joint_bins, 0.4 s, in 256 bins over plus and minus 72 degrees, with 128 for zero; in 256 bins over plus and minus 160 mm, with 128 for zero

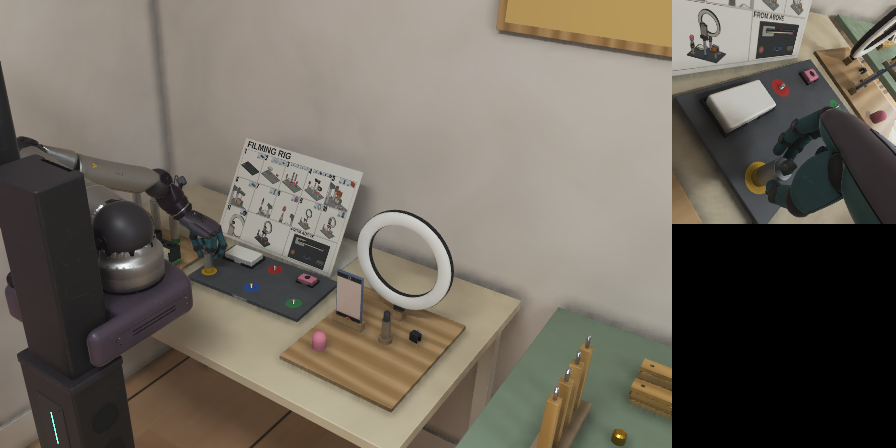R joints -87 82 -66 101 47 45 73, 459 193 811, 0 0 -100, 49 -87 0, 27, tips 15 25 124, 24 68 125, 7 67 125, -10 40 66, -21 39 59. Torso joints 703. Base. Camera -679 -1016 1781, 72 50 -47, 58 -81 2

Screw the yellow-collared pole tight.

128 128 128 128 128 128 128 9 129 140 124 127 122 126 127 123 125 128 128 127 128 129 126 128 128 128 128
